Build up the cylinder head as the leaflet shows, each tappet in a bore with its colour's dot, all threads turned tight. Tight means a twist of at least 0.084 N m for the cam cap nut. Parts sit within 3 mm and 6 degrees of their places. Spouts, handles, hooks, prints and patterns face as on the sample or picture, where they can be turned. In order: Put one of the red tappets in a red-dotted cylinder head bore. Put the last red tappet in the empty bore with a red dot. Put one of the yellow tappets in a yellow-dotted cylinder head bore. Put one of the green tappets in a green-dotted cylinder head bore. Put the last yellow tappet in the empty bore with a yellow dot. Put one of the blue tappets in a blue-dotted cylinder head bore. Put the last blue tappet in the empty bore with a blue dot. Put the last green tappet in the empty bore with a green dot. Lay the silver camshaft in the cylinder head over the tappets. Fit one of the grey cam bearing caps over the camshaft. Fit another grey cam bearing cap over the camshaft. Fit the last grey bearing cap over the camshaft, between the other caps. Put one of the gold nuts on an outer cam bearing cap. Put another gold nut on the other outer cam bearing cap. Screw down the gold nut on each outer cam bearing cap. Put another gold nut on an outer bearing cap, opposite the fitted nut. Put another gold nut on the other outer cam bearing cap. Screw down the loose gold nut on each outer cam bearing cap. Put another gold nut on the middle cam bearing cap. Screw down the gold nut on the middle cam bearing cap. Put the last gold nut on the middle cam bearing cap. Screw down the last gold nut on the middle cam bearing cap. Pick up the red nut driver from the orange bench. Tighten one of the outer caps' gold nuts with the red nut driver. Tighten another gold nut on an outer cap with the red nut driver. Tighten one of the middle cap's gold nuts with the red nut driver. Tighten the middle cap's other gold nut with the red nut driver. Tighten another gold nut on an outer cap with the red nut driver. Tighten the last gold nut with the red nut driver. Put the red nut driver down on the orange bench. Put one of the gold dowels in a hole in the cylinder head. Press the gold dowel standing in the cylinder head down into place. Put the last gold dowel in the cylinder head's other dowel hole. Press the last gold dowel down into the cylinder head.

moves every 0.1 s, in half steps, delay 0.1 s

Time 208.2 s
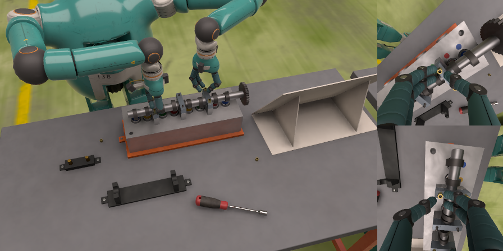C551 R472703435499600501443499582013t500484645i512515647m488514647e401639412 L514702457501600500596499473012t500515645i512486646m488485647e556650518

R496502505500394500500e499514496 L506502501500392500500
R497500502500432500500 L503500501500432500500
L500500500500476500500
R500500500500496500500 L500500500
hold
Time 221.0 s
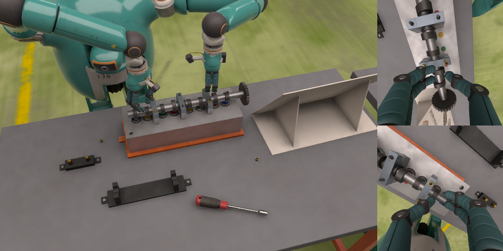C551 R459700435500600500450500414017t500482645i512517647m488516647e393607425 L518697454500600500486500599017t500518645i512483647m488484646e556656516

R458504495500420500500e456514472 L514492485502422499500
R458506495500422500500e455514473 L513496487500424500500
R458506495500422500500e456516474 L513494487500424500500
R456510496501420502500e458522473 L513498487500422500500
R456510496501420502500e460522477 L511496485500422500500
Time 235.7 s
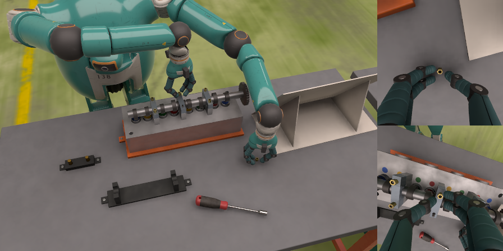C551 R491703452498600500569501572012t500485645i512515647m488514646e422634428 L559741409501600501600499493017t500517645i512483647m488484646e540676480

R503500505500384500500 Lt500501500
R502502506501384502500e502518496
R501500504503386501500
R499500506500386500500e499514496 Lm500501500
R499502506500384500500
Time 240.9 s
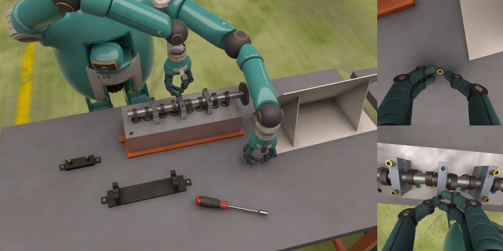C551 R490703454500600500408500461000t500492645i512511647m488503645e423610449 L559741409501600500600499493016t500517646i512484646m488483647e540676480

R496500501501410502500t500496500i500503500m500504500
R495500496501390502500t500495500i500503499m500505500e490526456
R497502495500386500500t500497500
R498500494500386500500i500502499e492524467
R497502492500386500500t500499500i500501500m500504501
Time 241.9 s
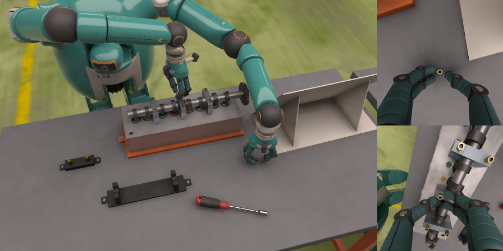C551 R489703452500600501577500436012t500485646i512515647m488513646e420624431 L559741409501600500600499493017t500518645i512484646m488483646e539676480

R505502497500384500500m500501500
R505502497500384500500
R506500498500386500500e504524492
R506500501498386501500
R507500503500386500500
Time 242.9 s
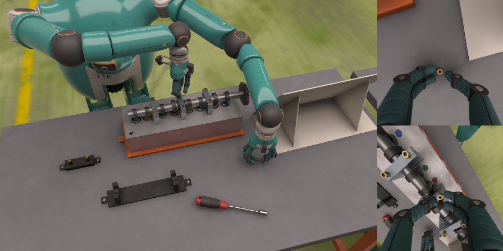C551 R492703453500600500512500599012t500485645i512515647m488514646e422637427 L559741409501600500600499493017t500518645i512484646m488483646e540676480

R499502506500384500500e503514498
R499502506500386500500
R499500506500386500500
R496502505500384500500e499514496
R495500503500392500500
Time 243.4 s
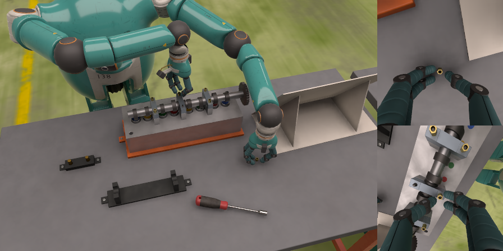C551 R491704455500600500418500558012t500485645i512515647m488514646e422642425 L559741409501600500600499493017t500518645i512484646m488483646e540676480

R498500501500434500500
R500502500500476500500
Lt500500501m500500501
hold
Rt500504500i500496500m500496500
Rt500505500i500495500m500495500
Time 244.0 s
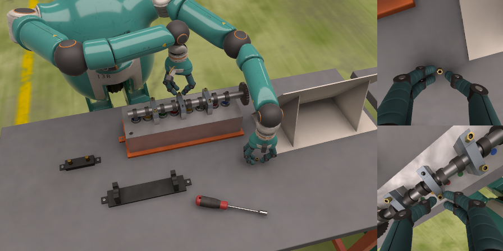C551 R491704455500600500405500531012t500485645i512515647m488514646e422643425 L559741409501600500600499493017t500518646i512484646m488484647e540676480

Rt500505500i500495500
Rt500505500i500495500m500495500
R502500499499508503500t500499500i500499500m500495500
R503500498498548501500t500499500m500495500 Lt500500499m500500499
R503502498500590500500t500504498i500496498m500499499e501486504
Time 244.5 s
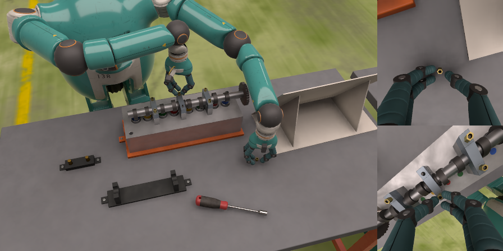C551 R491703455499600500407499538003t500489646i512511647m488507647e422643426 L559741409501600500600499493017t500518646i512484646m488484647e540676480

R503500498502588499500t500508497i500493497m500498498
R502500499500548500500t500510496i500492497m500497498
R500500500m500497498
Ri500492497
R500500500500502500500 L500500500
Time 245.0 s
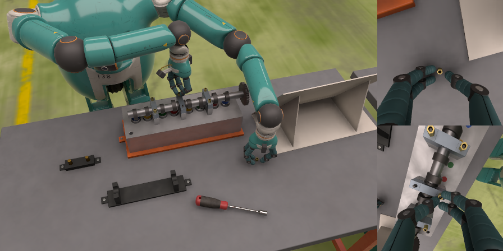C551 R492704454500600500436500577000t500491645i512510647m488503644e422641426 L559741409501600501600499493017t500518645i512483646m488484646e540676480

R502500499500532500500
R501500497500574500500 Lt500500501i500500501
R501500494500600500500e498486504
R501500494500608500500
R499500496499608498500
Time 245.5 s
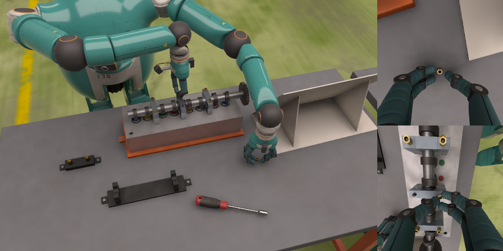C551 R492704453499600500487500599000t500491645i512510647m488503644e422639427 L559741409501600501600499493017t500518646i512483647m488484646e539675480

R499500496499608498500e496482501
R498500497500608500500 Li500500499
R498500497502608499500e495480503 Lt500500499
R498498497502608499500
R496500498500608500500
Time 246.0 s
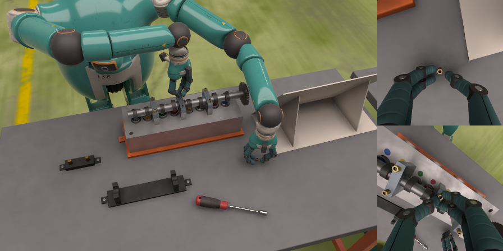C551 R491703452500600500577500564000t500492645i512510647m488503644e421634427 L559741409501600501600499493017t500518645i512484646m488484646e539675480

R494502499500608500500e497476507
R496502501499608498500
R496502501500608500500 Lt500500501
R497500502500608500500e499474513
R498502504500608500500t500506498i500491496
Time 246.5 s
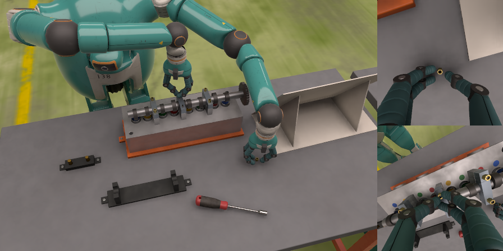C551 R489703452500600500595500470000t500492644i512510647m488503644e420627430 L559741409501600501600499493017t500517645i512484646m488484646e540676480

R498502504499608498500t500504499i500493497m500501501e500472517
R499502506501608497500t500502499i500494498m500502501
R499502506502608499500e503472522
R502502506502608499500
R503502508500608500500
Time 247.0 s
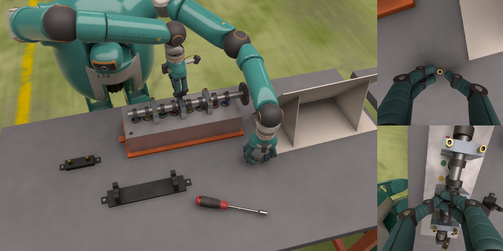C551 R489703453500600500525500403000t500492644i512508646m488504645e420619435 L559741409501600501600499493017t500518646i512484646m488484646e540676480

R502504506500608500500t500503499i500498499e506474530
R502504506500608500500t500504499i500497499m500499500
R502504506501608502500i500497499e509474538 Lt500501499
R502504506501606502500t500504498i500496498m500497499
R500504507500596500500t500504498i500495498
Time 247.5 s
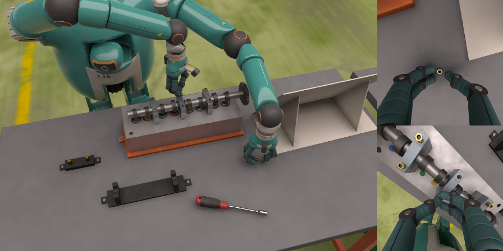C551 R490703454500600500431500427000t500495643i512507646m488505645e423613444 L559741409501600501600499493017t500517645i512484646m488484646e540676480

R500504507500584500500e509482535
R500504510503574501500e516470562 Lt500500501m500499501
R501502509503548501500e514474563
R500502510501520502500 Le501500502
hold
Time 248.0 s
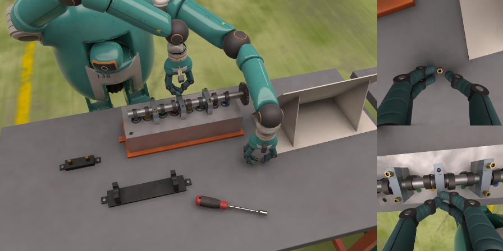C551 R490703453500600499402500483000t500496643i512507646m488505645e425607455 L559741408501600500600499493017t500518646i512484646m488483647e539675480

R500504510
hold
Rt500501500i500498499m500499499
R500502510502492499500t500494501i500503500m500504500
R497502509503458501500t500489502i500507501m500509501e495510472
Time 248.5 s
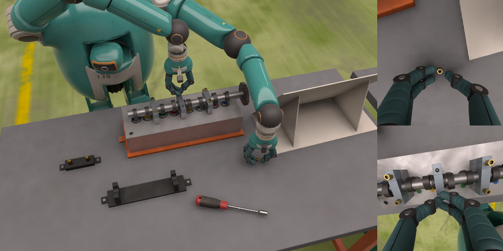C551 R490703453500600499401500484000t500496643i512507646m488505645e425607455 L559741409501600501600499493017t500518646i512484646m488483647e540675480

R495502506501416502500t500489503i500507501m500509502e489518452
R494502502500390500500t500493502i500506501e485522450
R495502496500384500500i500505501 Lm500501500
R497498495500384500500t500499500m500501500
R495502493500386500500i500501500e488526457
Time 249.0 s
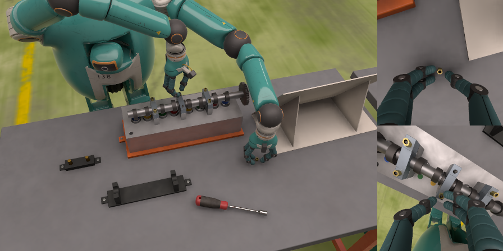C551 R489703454501600500447500415013t500484646i512515647m488514647e421613442 L559741409501600500600499493017t500518646i512484646m488484647e540675480

R497500492500386500500i500499500e492524467
R500500493500386500500e496528469 Lm500499500
R503502493500386500500 Lm500499500
R503502493500386500500i500499500
R501500494500386500500e498532475
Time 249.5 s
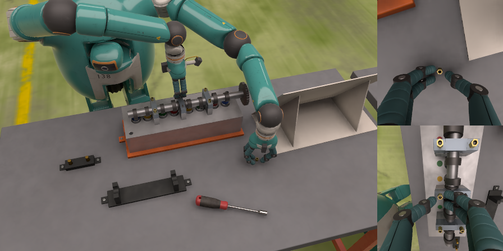C551 R489703453501600501549501413013t500484646i512515647m488514647e420622433 L559741409501600501600499493017t500518646i512484646m488484647e540675480

R504500495500384500500
R505500497500384500500e502528484
R506504498500384500500
R506502498500384500500e505526489
R506500501500386500500
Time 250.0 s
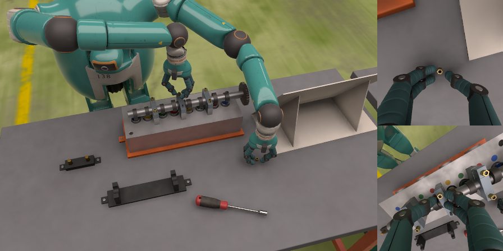C551 R490703452500600502600500502013t500484646i512515647m488514647e420630429 L559741409501600501600499493017t500518646i512484646m488483647e540676480

R506500501500386500500
R507500503500384500500e505522497
R505500504500384500500
R503500505500386500500e504518499
R502502506500386500500
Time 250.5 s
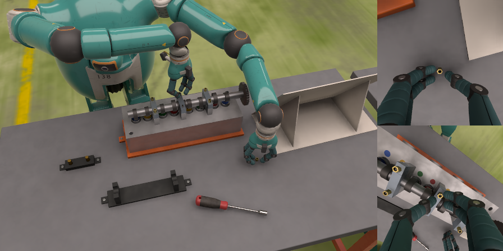C551 R492703452499600501547499588013t500484646i512515647m488514647e422636427 L559741409501600500600499493017t500518646i512484646m488483647e540675480

R502502506500384500500e503516498
R499502506500384500500
R499500506500386500500e501514494
R499500506500384500500
R496500505500388500500e499512496
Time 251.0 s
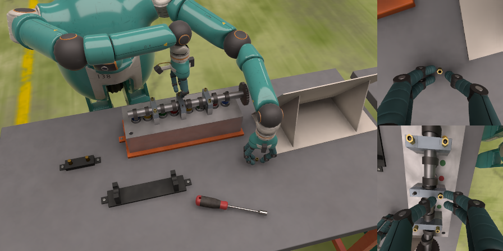C551 R492703454499600500445499583013t500484646i512515647m488514647e423640426 L559741409501600501600499493017t500518646i512484646m488483647e540676480

R497500502500424500500
R498500501500468500500
hold
hold
R500502500t500503500i500497500m500498500
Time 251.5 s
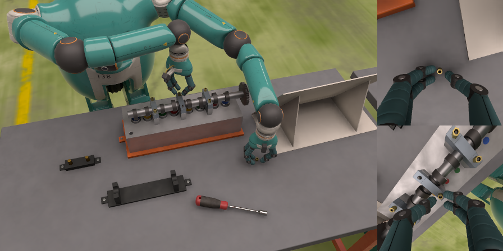C551 R491703454499600500413500550013t500484646i512515647m488514647e422641426 L559741409501600500600499493017t500518646i512484646m488483647e540676480

R500504500502502499500t500505500i500494500m500495500
R500504500t500505500
R502502499500508500500t500505500i500494500m500495500
R503500498500548500500t500501500i500499499m500495500
R503500498500590500500m500495500e498486504
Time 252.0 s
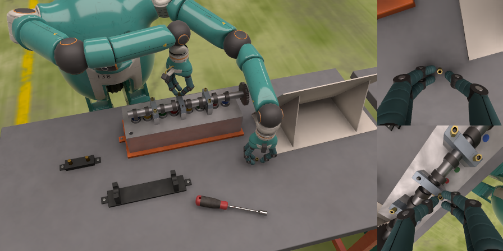C551 R491704454500600500422500563003t500489646i512511648m488508647e422642426 L559741409501600501600499493017t500518646i512484646m488483647e540676480

R504500495499610498500t500503498i500495498m500499499
R503500493499614498500t500507497i500493498m500498498e498482504
R501500494500616500500t500510496i500490497m500496497
R501500494500616500500e498482504
R499500496500616500500t500508497
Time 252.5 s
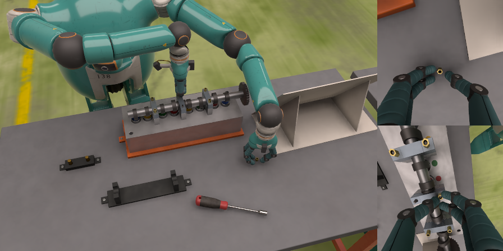C551 R492704453500600500516500599000t500491645i512510647m488503644e422637427 L559741409501600501600499493017t500518646i512484646m488483647e540676480

R498500497500616500500i500490496m500499500e493478505
R498500497500614500500
R496500498499614498500t500505498i500492497m500501501
R494500499499616498500t500502499i500494498m500503501e495476506
R496500501502616499500
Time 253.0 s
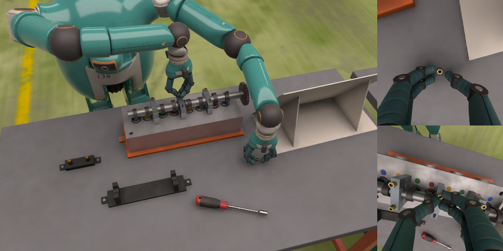C551 R490704452500600500594500533000t500491645i512510647m488504645e421631428 L559741409501600501600499493017t500518646i512484646m488483647e540675480

R496500501502614499500t500504498m500501500e498472511
R496500501500614500500t500506498i500493497
R495500503500616500500m500499499e500470517
R496500505500616500500t500507497i500492496m500498499
R499500506499616498500t500508497
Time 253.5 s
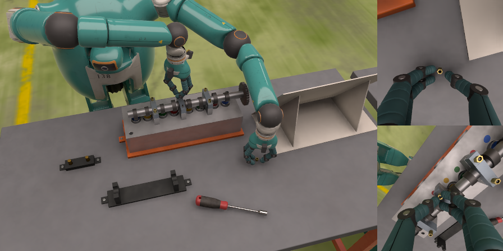C551 R489704452500600500574500433000t500491645i512509647m488504644e420624432 L559741409501600500600499493017t500518646i512484646m488483647e539675480

R499502506500614500500i500491497m500498500e504470524
R500500507502614499500t500504499i500493498m500500501
R502500506500616500500t500503499m500501501
R503500505500616500500e508470536
R505502507500614500500
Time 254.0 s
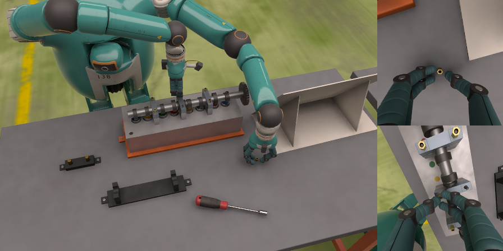C551 R489704454499600501476500403000t500492645i512510648m488504645e421616439 L559741409501600501600499493017t500517646i512484646m488483647e540676480

R505502507500614500500
R503504505500612500500t500502499e509478538
R503502505500598500500t500503499m500499500
R502502506500582500500
R501504509503572501500e514478549
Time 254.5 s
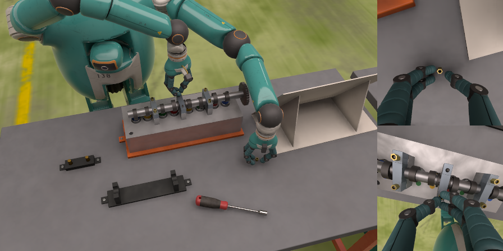C551 R490703454500600500407500463000t500494644i512508647m488505645e423610449 L559741409501600500600499493017t500518646i512484646m488483647e539675480

R501504509503546501500t500503499i500494498e513480551
Rt500504498m500498499 Le504504502
R501504509500502500500t500505498i500492497m500497499
Rt500505498
Rm500496498
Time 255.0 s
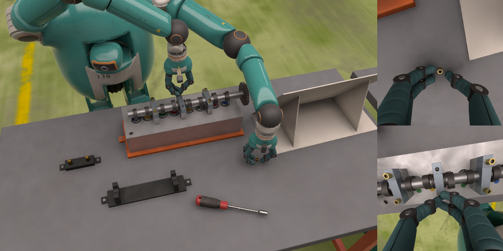C551 R490703454500600499401500484000t500496643i512508647m488505646e425607455 L559741409501600501600499493017t500518646i512484646m488483647e540676480

hold
R500502507503496501500t500500499i500494497m500499499
R500502507503490501500t500494501i500501499m500505501
R499502506501454502500t500489502i500506499m500509501e495514467
R496502505500412500500t500489502m500509501
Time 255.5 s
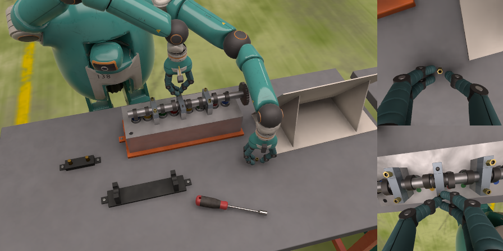C551 R490703454500600500404500471001t500491644i512510646m488508646e424608452 L559741409501600501600499493017t500518646i512484646m488483647e540676480

R494502499500390500500i500505500
R495500496500384500500i500504501e487524453
R495500493500384500500
R497500492500386500500i500501500e490526461
R497504492501386502500i500499500e494528466
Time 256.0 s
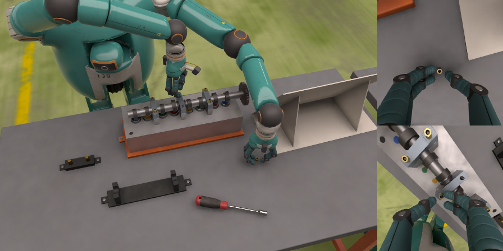C551 R489703454500600500478501402014t500484645i512516647m488514646e421615440 L559741409501600500600499493017t500518646i512484646m488483647e539676480

R500502493500386500500e495530467
R503500493500386500500
R501500494500386500500e498532472
R503500493500384500500
R504502495500384500500e502530482
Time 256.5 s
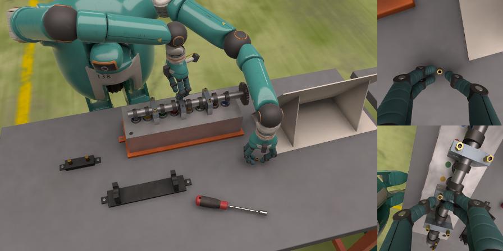C551 R489703452500600501575501434013t500484645i512515647m488514646e420624432 L559741409501600501600499493017t500518646i512484646m488483647e540676480

R505502497500384500500
R504500499501384502500e505528489
R506502501501386502500
R507502500502386499500e504524492
R506502501502386499500
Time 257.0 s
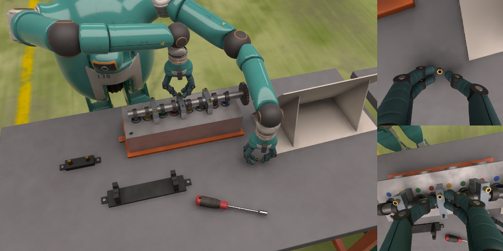C551 R491704452499600501594500535013t500484645i512515647m488514646e421631428 L559741409501600500600499493017t500518646i512484646m488483647e540676480

R504500502500384500500
R505500504500384500500e506520498
R503500505500386500500
R502500506500386500500
R500502507500384500500e502516496
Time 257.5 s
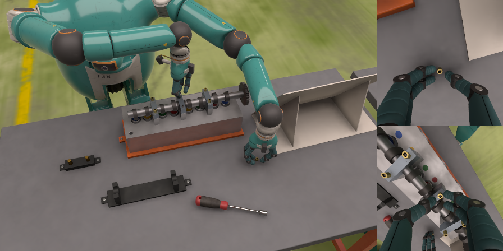C551 R492703453499600501515500599013t500484645i512515647m488514646e422637427 L559741409501600500600499493017t500518646i512484646m488483647e539676480

R499502506502384499500
R499500506502384499500e502514496
R498500504500386500500
R498500504500390500500
R498502504500428500500e501506497
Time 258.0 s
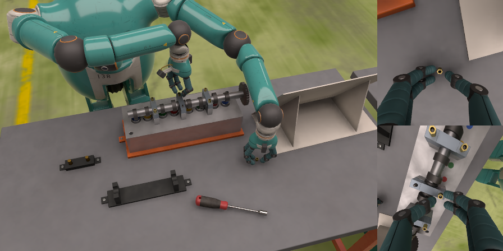C551 R491703454499600500421499561013t500484645i512515647m488514646e422642426 L559741409501600500600499493017t500518646i512484646m488483647e540676480

R498500501500472500500
R500500500
hold
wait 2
R500502500t500505500i500495500m500496500
R500502500499500498500
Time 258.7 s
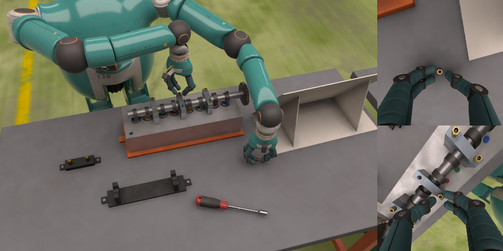C551 R491703455499600500414499551011t500485645i512514647m488514646e422641426 L559741409501600500600499493017t500518646i512484646m488483647e540676480

Rt500505500i500494500m500496500
R499502498500508500500t500505500i500499500m500495500
R501500497502548499500t500505500 Lt500500499
R504500495502590499500t500499500m500495500
R504502495500610500500t500502499i500497499m500499500e500484507
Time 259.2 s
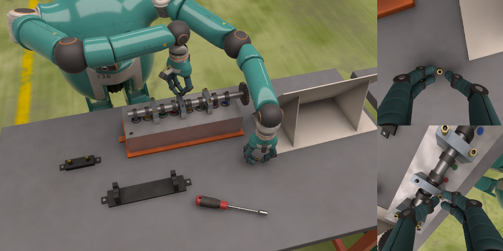C551 R492704454500600500436500577002t500490646i512512647m488507647e422641426 L559741409501600501600500493017t500518645i512484646m488483647e540676480

R501502494500614500500t500505498i500494498m500498499
R501500494500616500500t500508497i500491497m500497498 Lt500500501
R498502494500616500500t500509496m500496498e498482504
R498500494500614500500i500491496
R498500497500614500500e496478505
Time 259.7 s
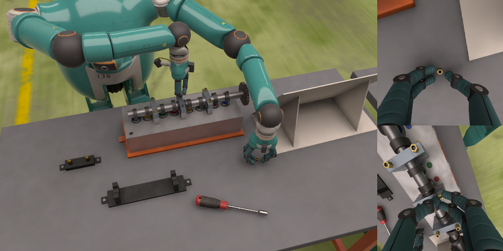C551 R492704452500600500536500593000t500493645i512511647m488503645e421636427 L559741409501600501600500493017t500517645i512484646m488483647e539676480

R498502497500616500500t500505498i500492497m500499500
R496502498500616500500t500504499i500494498m500501500e493478505
R493502497502616499500
R493504497500614500500e495476506
R493504500500614500500
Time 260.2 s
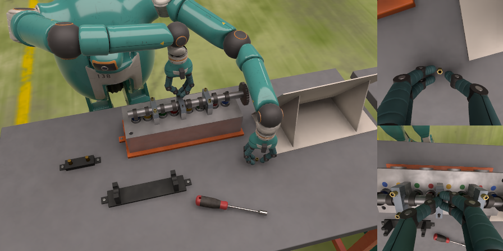C551 R490703452500600500599500512000t500495644i512507646m488505645e420630429 L559741409501600501600499493017t500517646i512484646m488483647e540676480

R494504502500616500500e496472512 Lt500501500
R495504503500616500500
R495504506500614500500
R496504508500614500500t500502499i500497499m500498500e499470520
R498504508500614500500t500503499i500496499e504468527
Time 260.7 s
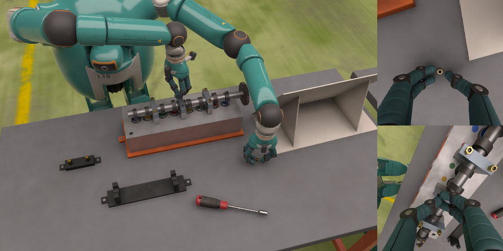C551 R489703452500600500558500419000t500496644i512507646m488505645e420622433 L559741409501600501600499493017t500518645i512484646m488483647e540676480

R501504509500616500500
R501504509502616499500t500503498m500497498e507470532
R503504508502614499500t500504498i500495498
R503504508500614500500
R503504508500614500500e513476540
